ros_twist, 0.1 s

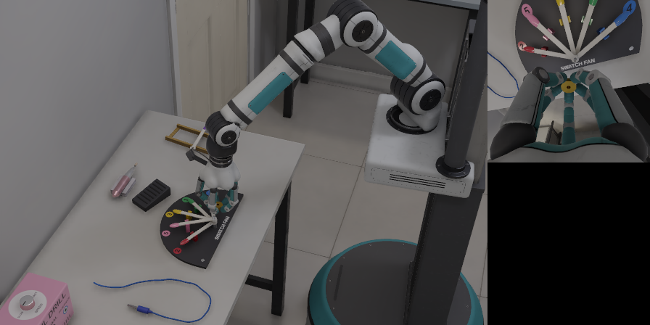R 530 374 910, 6 5 -100, -97 -24 -6, 20, tips 0 -18 146, 16 -5 147, 11 15 146, -10 14 146, -17 -6 147. Base. Camera 118 1764 2300, 18 -74 -65, -97 -24 0

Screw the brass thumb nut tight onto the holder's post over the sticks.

twist: {linear: {x: 0.053, y: -0.047, z: -0.033}, angular: {x: -0.12, y: 0.15, z: 0.39}}
gripper: {position: 0.005}
thumb: {thumb_x: 0.000, thumb_y: 0.000, thumb_z: 0.000}
index: {index_x: 0.000, index_y: 0.000, index_z: 0.000}
middle: {middle_x: 0.000, middle_y: 0.000, middle_z: 0.000}
ring: {ring_x: 0.000, ring_y: 0.000, ring_z: 0.000}
little: {little_x: 0.000, little_y: 0.000, little_z: 0.000}
cmd_vel: {linear: {x: 0.000, y: 0.000}, angular: {z: 0.00}}
